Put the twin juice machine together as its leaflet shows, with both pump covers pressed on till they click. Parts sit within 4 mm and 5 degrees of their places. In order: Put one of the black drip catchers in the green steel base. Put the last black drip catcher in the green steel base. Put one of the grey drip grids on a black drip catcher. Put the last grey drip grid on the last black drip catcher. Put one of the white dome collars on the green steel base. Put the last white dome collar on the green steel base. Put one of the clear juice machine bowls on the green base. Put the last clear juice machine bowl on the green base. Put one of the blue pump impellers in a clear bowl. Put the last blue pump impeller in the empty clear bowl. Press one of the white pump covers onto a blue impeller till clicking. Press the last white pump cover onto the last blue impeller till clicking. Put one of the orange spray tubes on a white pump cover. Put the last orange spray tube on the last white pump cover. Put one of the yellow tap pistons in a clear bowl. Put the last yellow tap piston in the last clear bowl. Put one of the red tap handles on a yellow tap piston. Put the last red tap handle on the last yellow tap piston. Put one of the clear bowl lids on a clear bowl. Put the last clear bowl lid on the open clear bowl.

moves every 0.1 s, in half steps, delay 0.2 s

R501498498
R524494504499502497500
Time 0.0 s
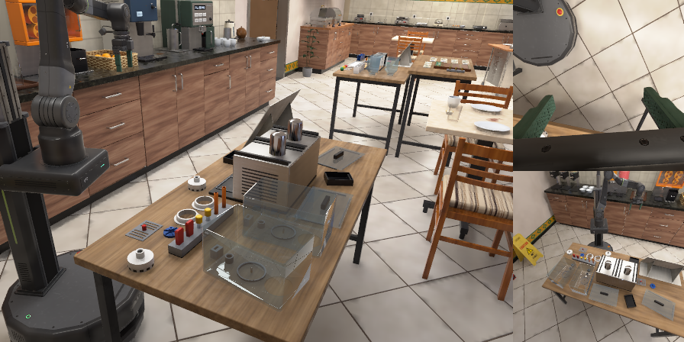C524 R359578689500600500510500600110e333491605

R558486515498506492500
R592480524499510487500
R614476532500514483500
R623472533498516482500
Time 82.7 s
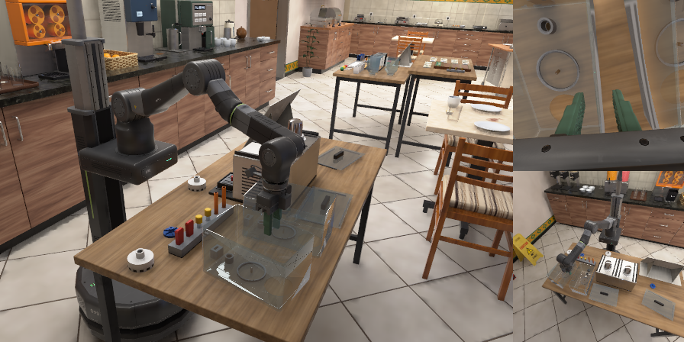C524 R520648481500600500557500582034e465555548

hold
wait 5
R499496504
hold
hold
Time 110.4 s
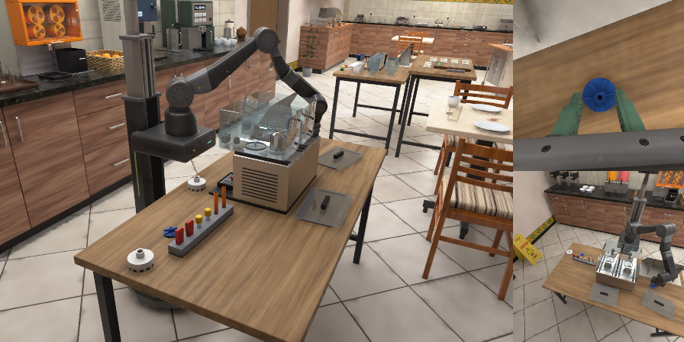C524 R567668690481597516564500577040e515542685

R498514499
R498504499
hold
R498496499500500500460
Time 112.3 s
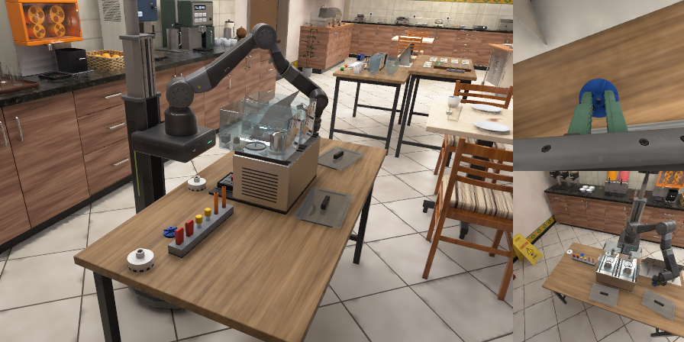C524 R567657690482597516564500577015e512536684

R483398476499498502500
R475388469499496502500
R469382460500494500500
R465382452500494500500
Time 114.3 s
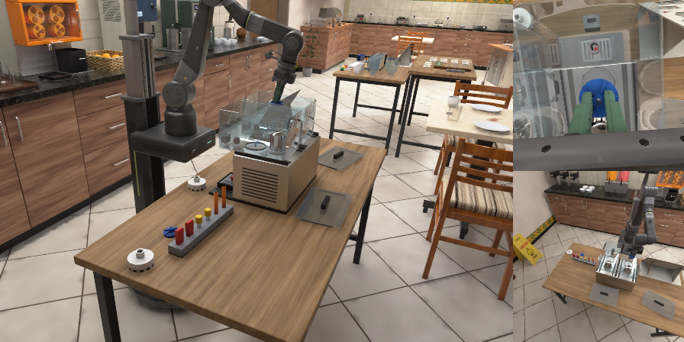C524 R526598628478597511543500590015e465497657

R497574501
R497550501
R497522501
R499506502
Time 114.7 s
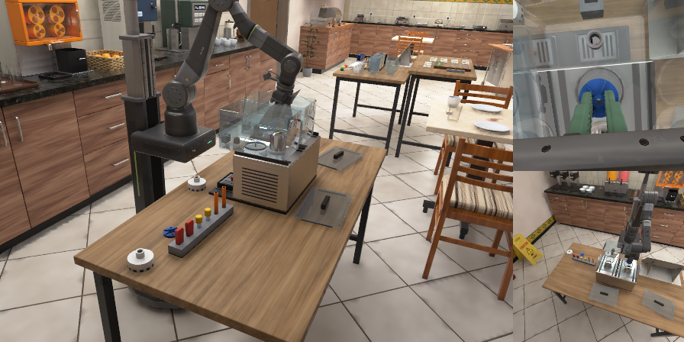C524 R526615628478597511543500590015e473501655

hold
hold
R498498499
hold
R497500501
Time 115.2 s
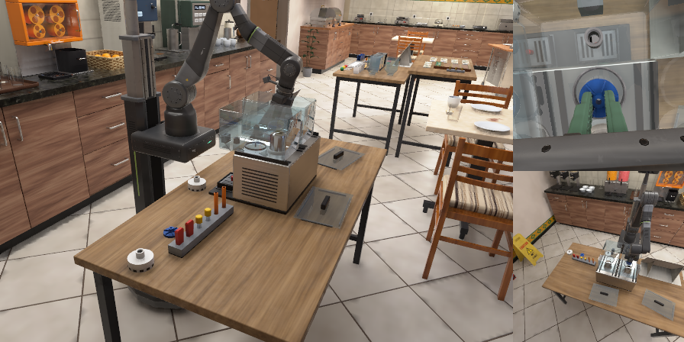C524 R526616628478597511543500590015e473501655

R497506501
R497510501
R499510502
R499510502
R497510501
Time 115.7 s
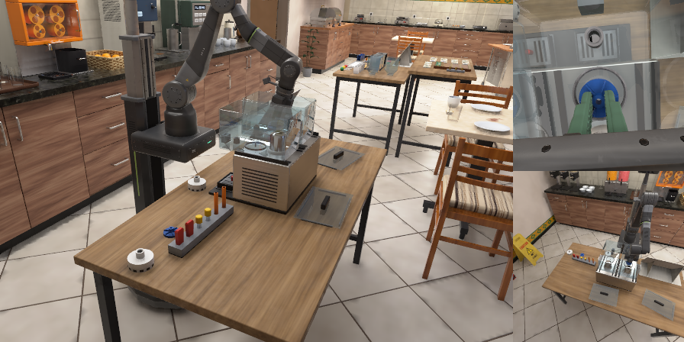C524 R526617628478597511543500590015e474502654

R497508501
R497508501
R497510501
R497510501
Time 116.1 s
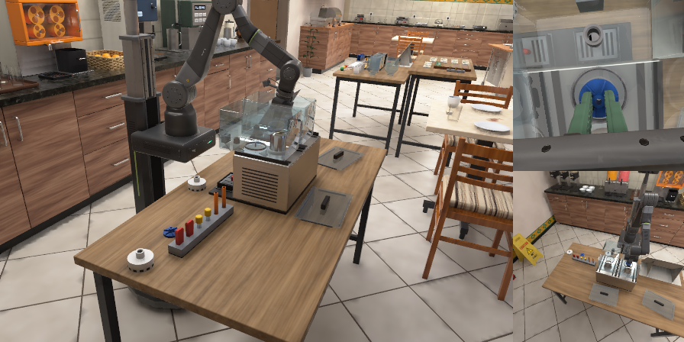C524 R526620628478597511543500590015e476503654

R497510501
R497508501
R497504501
hold
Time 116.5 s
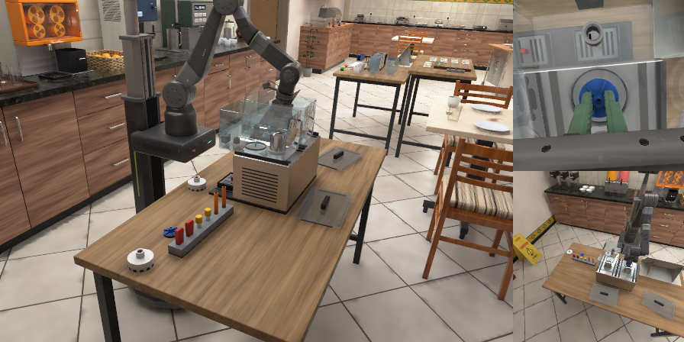C524 R526622628478597511543500590015e477503654

hold
R497498501
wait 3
R500498500500500500513
hold
R497500501
hold
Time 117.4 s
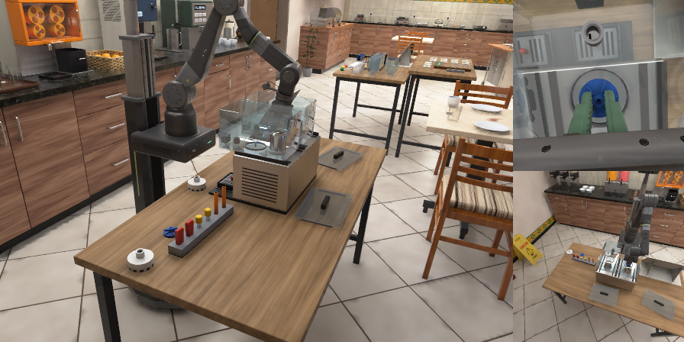C524 R526622628478597511543500590015e477504654

hold
hold
hold
hold
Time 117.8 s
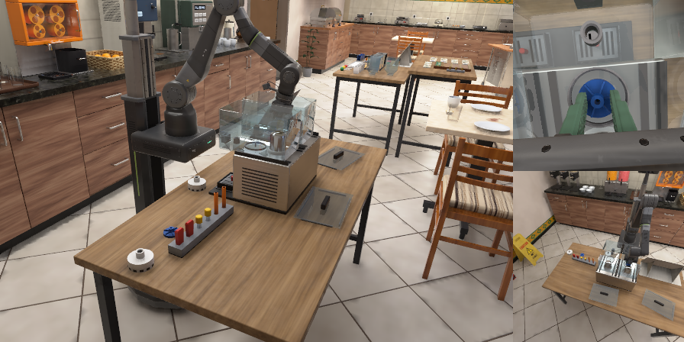C524 R526622628478597511543500590028e477503654

hold
hold
R497500501
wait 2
R497470501
R497436501
R497408501
R500394500
R499386502
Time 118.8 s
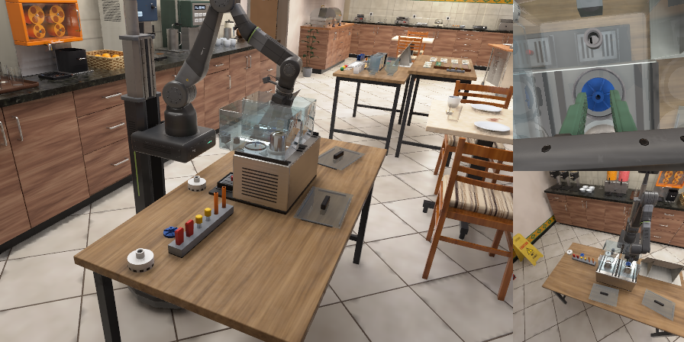C524 R525611628478597510543500590028e470500655

R497386501
R497392501
R498402499
R500422500
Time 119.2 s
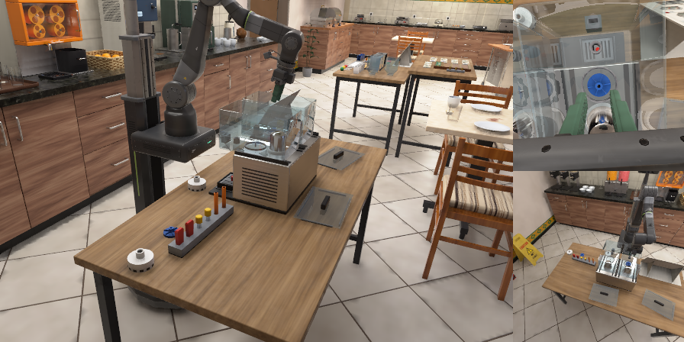C524 R525586628478597510543500590028e460495658

R499446502
R497472501
hold
hold
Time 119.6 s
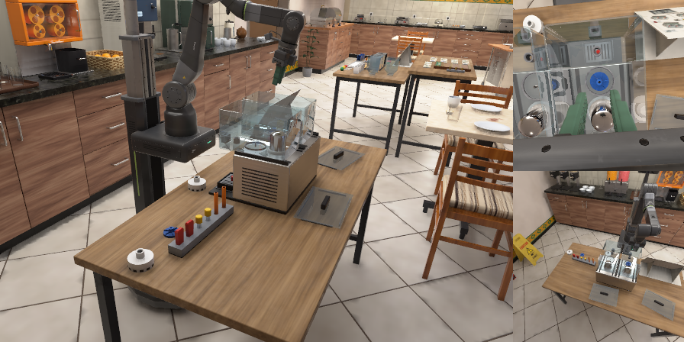C524 R525574628478597510543500590028e456494659

hold
B500497500
B499488500
B497476500
B496463500
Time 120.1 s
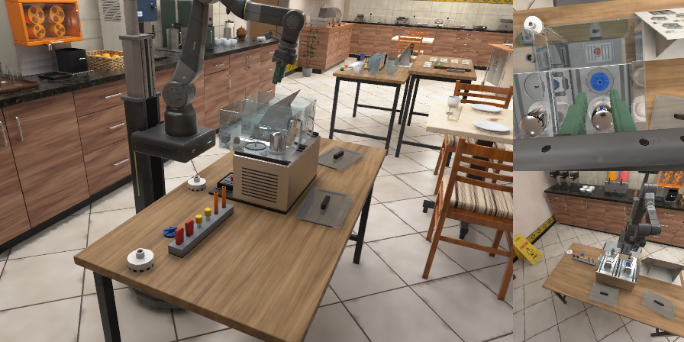C524 R525574628478597510543500590028e455494657

R495498497 B495453500
B494445500
B494440500
B494437500
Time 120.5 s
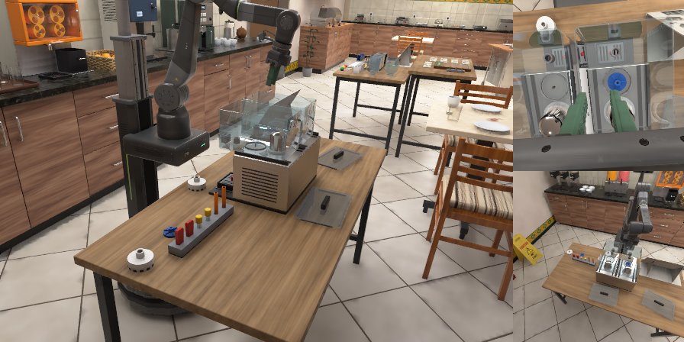C524 R516574613478597510543500590028e445494640

B494437500
B494440501
B494446501
B495455500
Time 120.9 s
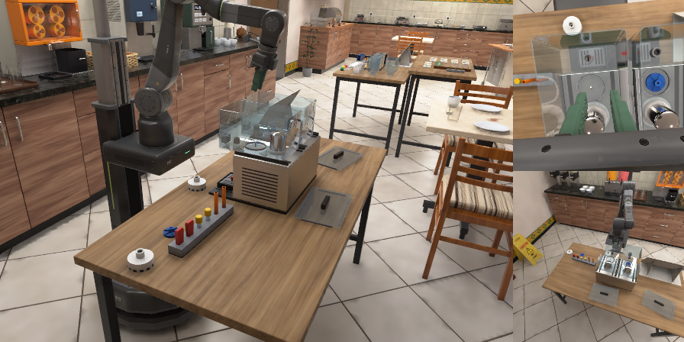C524 R504574592478597511543500590028e435494623

B496465500
B497476500
B499489500
hold
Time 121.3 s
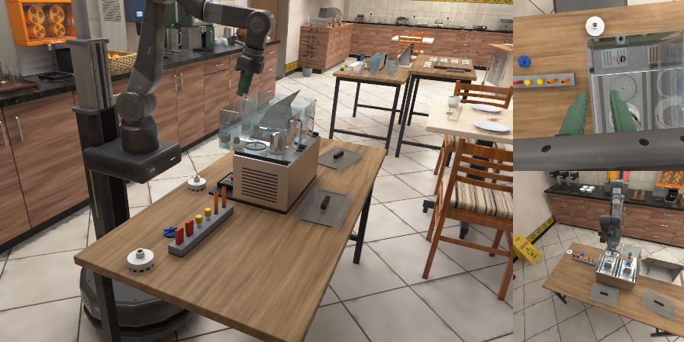C524 R492574574478597511543500590028e423494604

hold
hold
hold
hold
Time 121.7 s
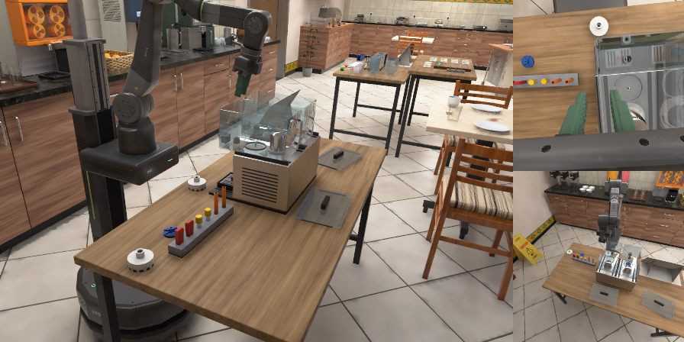C524 R492574573478597510543500590028e423494603

hold
R482524483499500497512
R466552465498500496500
R453572448496500495500
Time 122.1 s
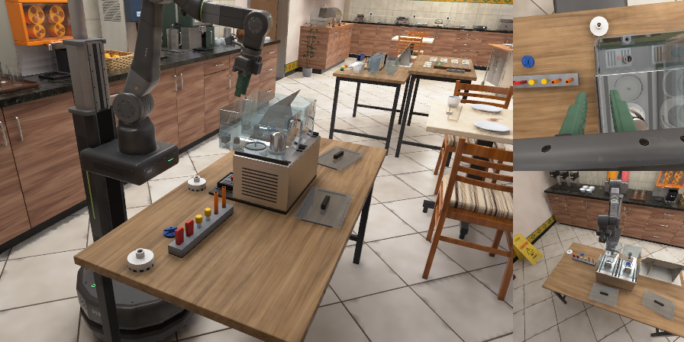C524 R492574573478597511543500590028e423494603

R447582442497500493500
R444588440497500493500
R444590437496500492500
R444588437496498492500
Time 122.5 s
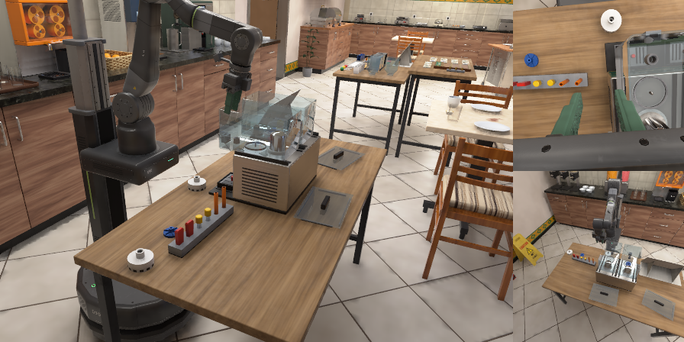C524 R482591561482598509543499590040e421494599

R445588438496498492500
R445588438495500494500
R445588438495500494500
R444588440496500492500
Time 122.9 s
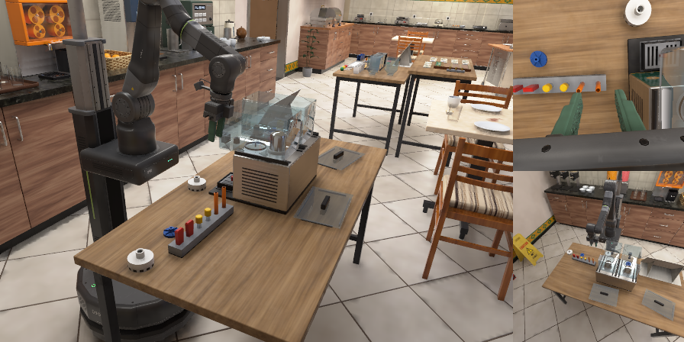C524 R472609549487599507542499591040e423495593

R444588440496500492500
R445588438495500494500
R446588437495500494500
R445588438496498492500
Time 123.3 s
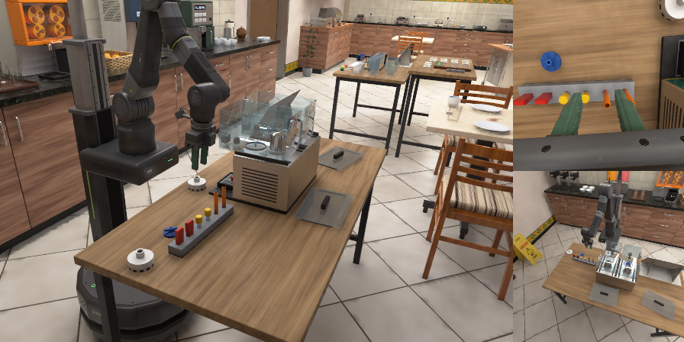C524 R460628536492600505542499591040e428500582

R445588438496498492500
R447588442495500494500
R455586450496500495500
R471574468
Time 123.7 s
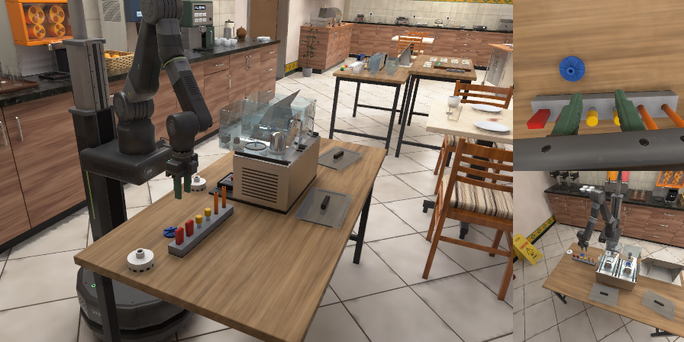C524 R447650520498600502542499591040e433512559

R487558484
R495530497
R499508502
R501498503498500499500
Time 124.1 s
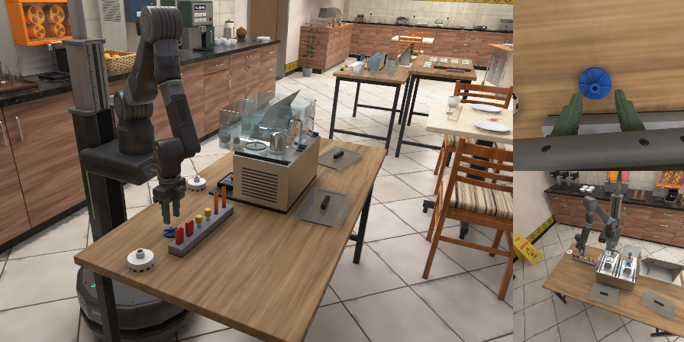C524 R441665514500600501542499591040e436521549

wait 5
R501498503
hold
hold
hold
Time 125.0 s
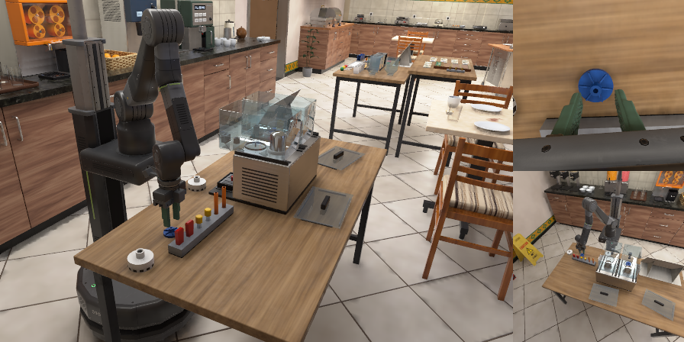C524 R442665514500600500542500591040e436521549

R497514501
R494528498
R494532498
R497524501
R499514502
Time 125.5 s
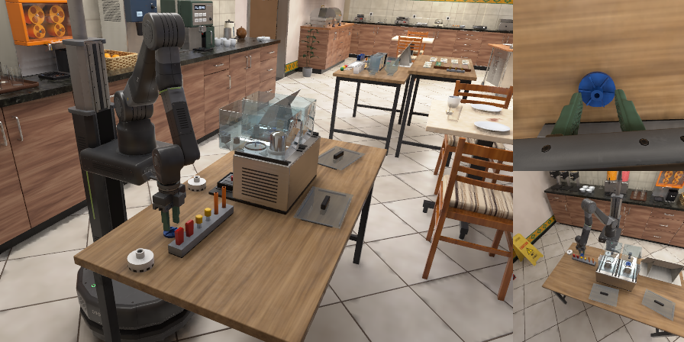C524 R441670514500600501542499591040e437525546

hold
hold
R498498503500502500460
hold
hold
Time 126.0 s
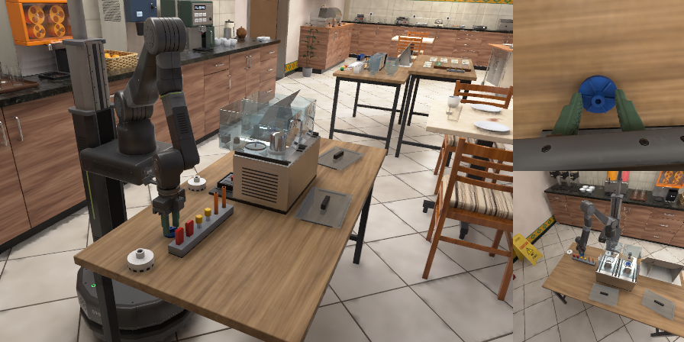C524 R441672513500600500542500591040e438526545

hold
hold
hold
hold
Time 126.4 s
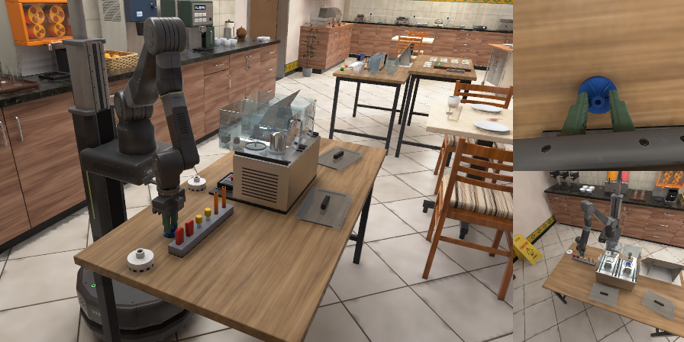C524 R441672514500600501542499591014e438526545

hold
R501466503
R501432503
R502414504
R504412505
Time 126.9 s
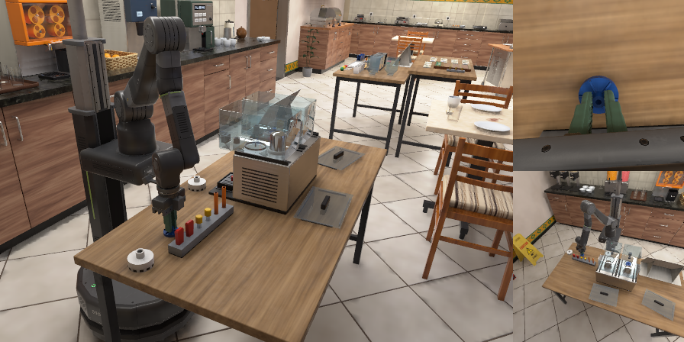C524 R441667514500600500542500591014e435521549

R508412510
R510412517
R519406525
R526398532
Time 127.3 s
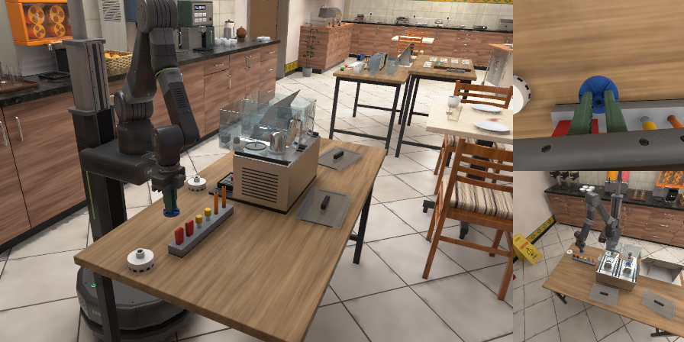C524 R442648515500600500542500591014e428508561

R537394542
R544396549500500500500
R549398555
R551400559
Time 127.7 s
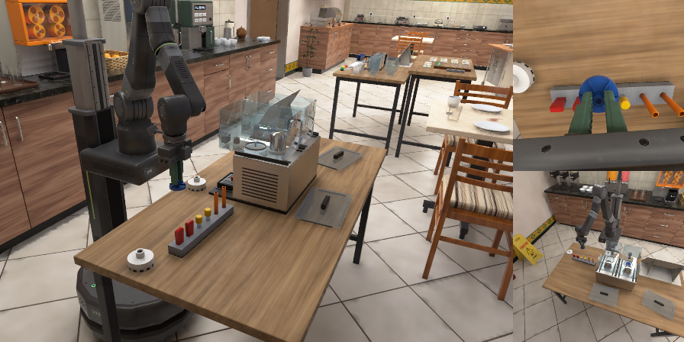C524 R447629521500600500542500591014e422500575

R551400559
R553400558
R551402559
R555406562
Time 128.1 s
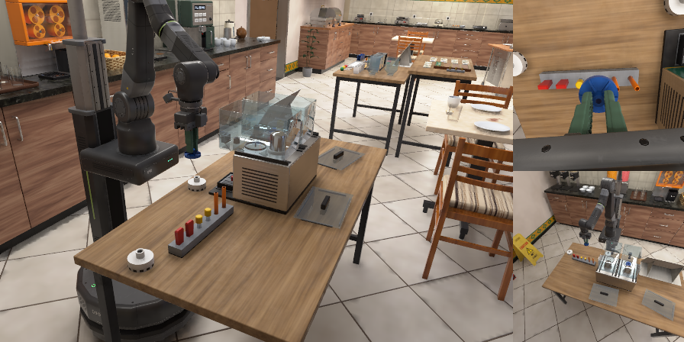C524 R460604535500600500542500591014e411492595

R560414568
R567426575
R576444584
R583462588
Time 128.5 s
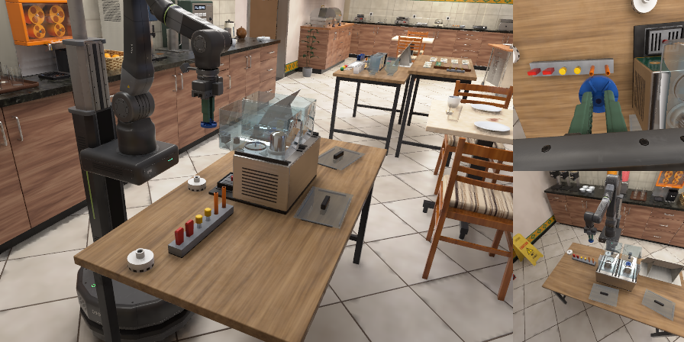C524 R472585549500600500542500591014e406490603

R585480592
R585496592
R583516591
R578536587
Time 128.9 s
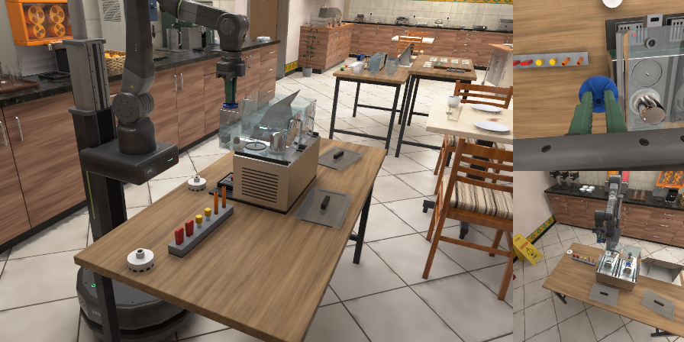C524 R487578566500600500542501591014e409490605

R564558570
R545574550501502498500
R529588529
R514596515
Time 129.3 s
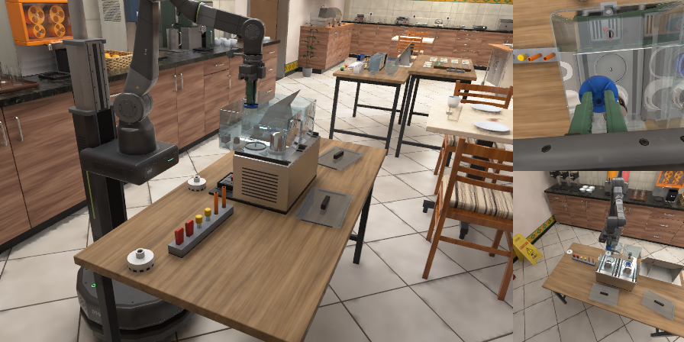C524 R504586585499600500543501591014e423494608

R505598506
R499590502
R497570501
R498548499
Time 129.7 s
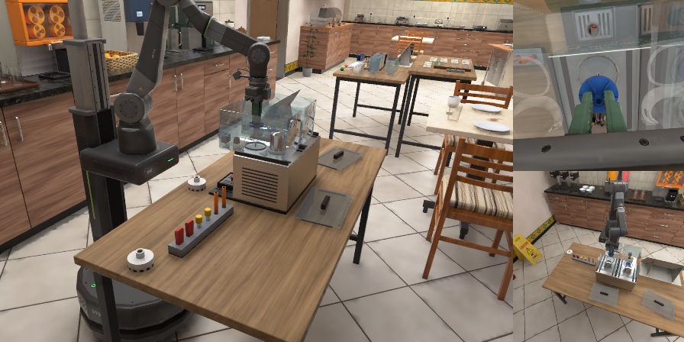C524 R507607588500600500543500590014e434498608

R497524501
hold
hold
hold
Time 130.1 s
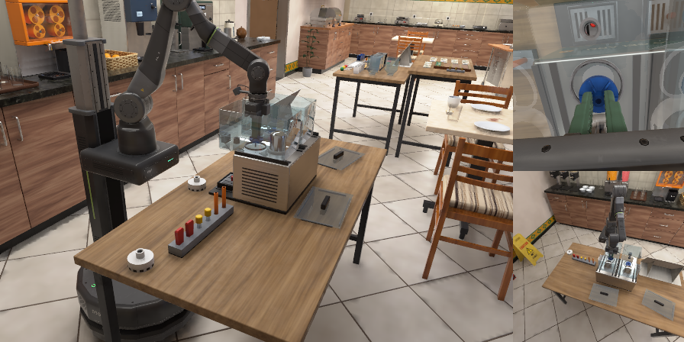C524 R507616588500600500543500590014e437499608

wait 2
R497498498
hold
R497500498
hold
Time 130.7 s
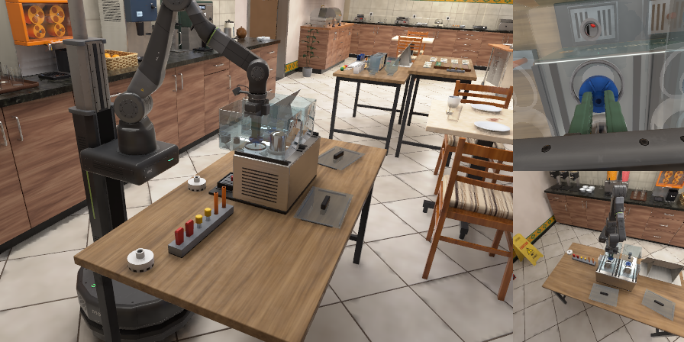C524 R507616588500600500543500590014e437499608

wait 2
R497500501
R498504499
R498508499
R498510499
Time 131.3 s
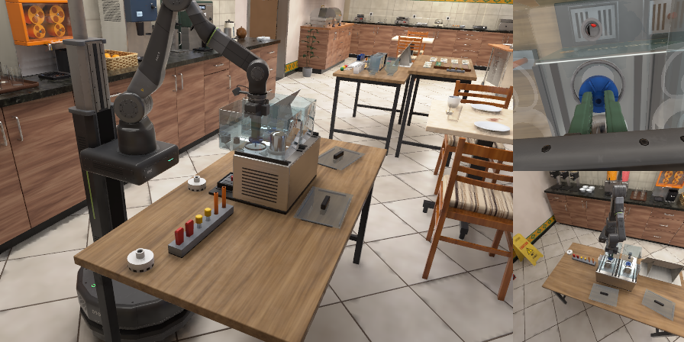C524 R507616588500600500543500590014e438500608

R497510501
R497510501
R497510501
R498510499
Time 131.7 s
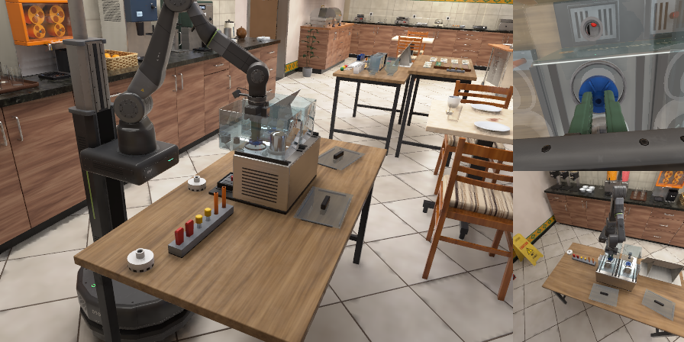C524 R507619588500600500543500590014e439500608

R498510499
R498510499
R497510501
R497508501
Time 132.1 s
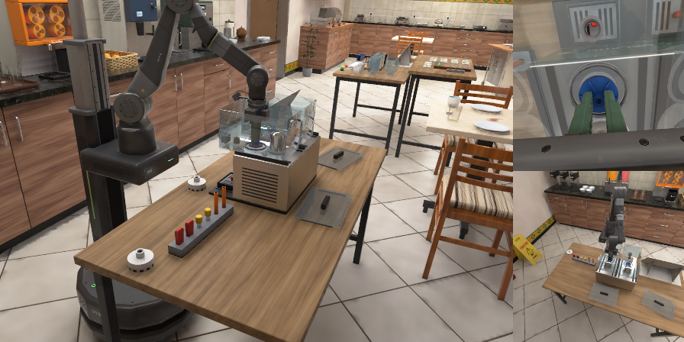C524 R507621587500600500543500590014e441501608

hold
hold
R498498499
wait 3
R499500502500500500514
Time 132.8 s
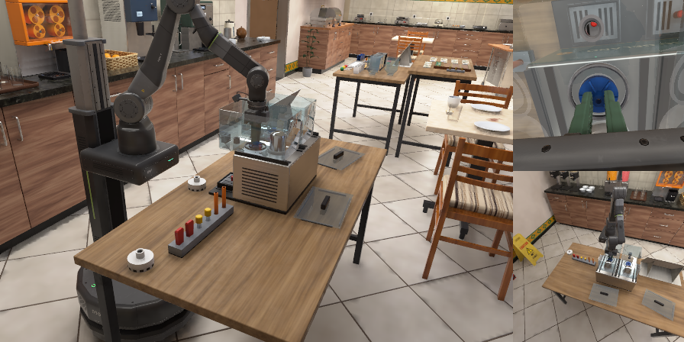C524 R507622587500600500543500590014e441501608

hold
hold
R498500499
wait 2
R497492501500500500520
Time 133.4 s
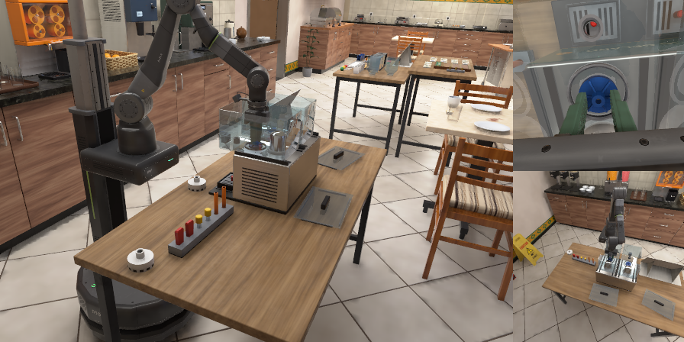C524 R507622587500600500543500590028e441501608

R497466501
R497434501
R497402501
R497384501
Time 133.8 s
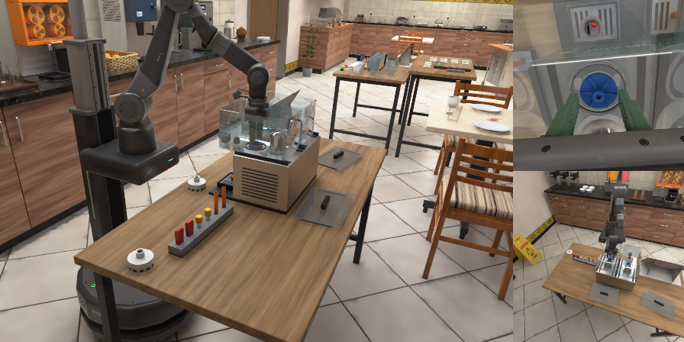C524 R507615587500600500543500590048e437499608

R497376498
R491378492
R474394468
R457418442
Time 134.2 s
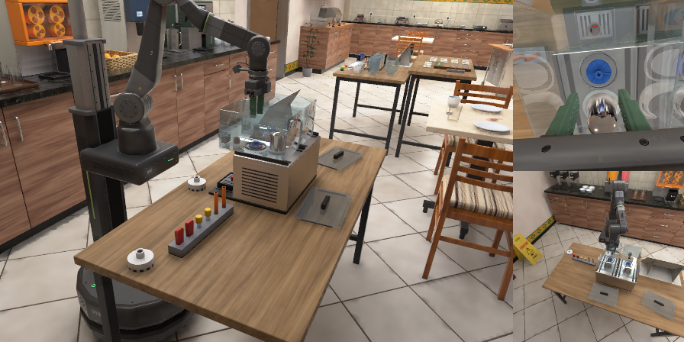C524 R506589587500600500543500590048e424494609

R442466419500500500500
R432510408
R430536404
R432546405
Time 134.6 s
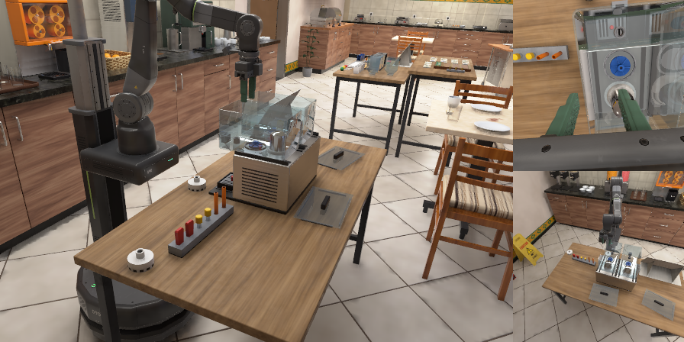C524 R495581571500600501543499590048e415491605

R433550406
R433550406
R432550408
R432554408
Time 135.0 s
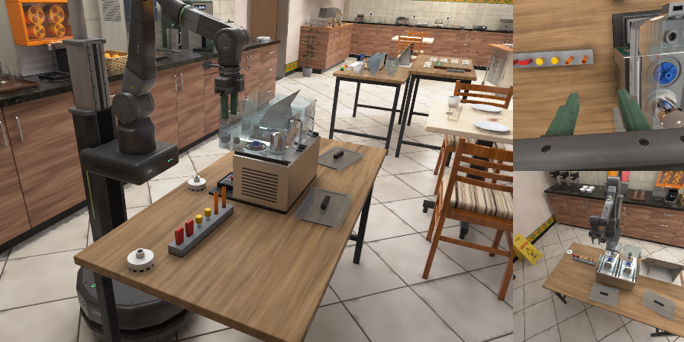C524 R481591550500600501543499590048e414492600

R434558409497498501500
R434564412
R437568415
R440574418
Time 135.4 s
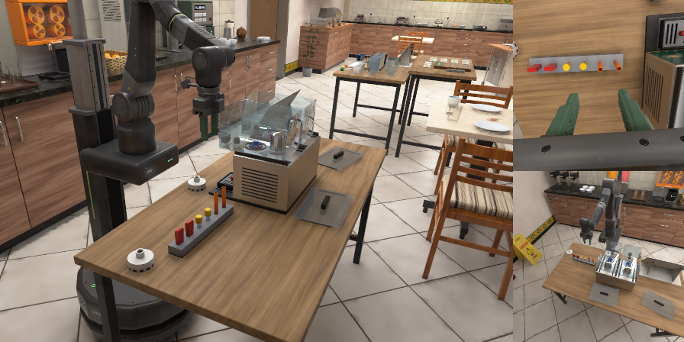C524 R467603531500600500542499591048e417494590

R443578420
R444580423
R444582423
R444582423
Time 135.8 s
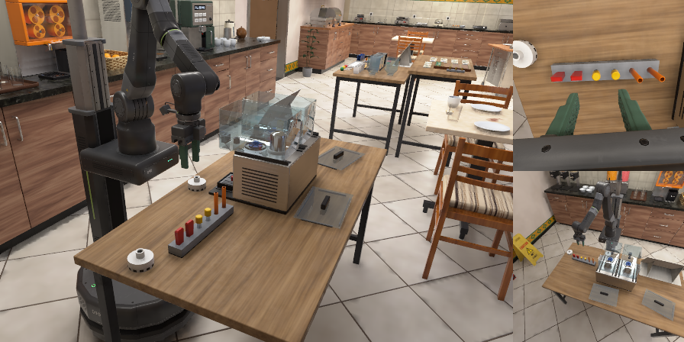C524 R455619513500600501542499591048e422500575

R444582423
R444582423
R444582426
R444582426
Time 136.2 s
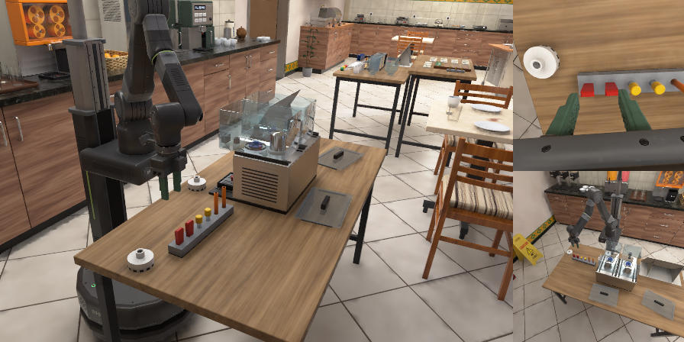C524 R443637496500600501542499591048e424510556

R446580427
R448574431
R458560445
R471544461
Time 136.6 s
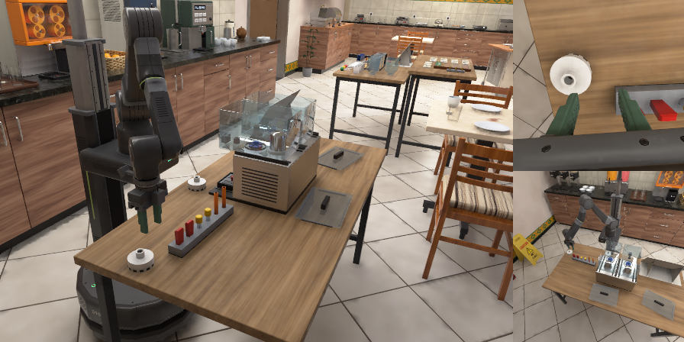C524 R433652482500600501542499591048e423520542

R486522481
R495506494
hold
hold
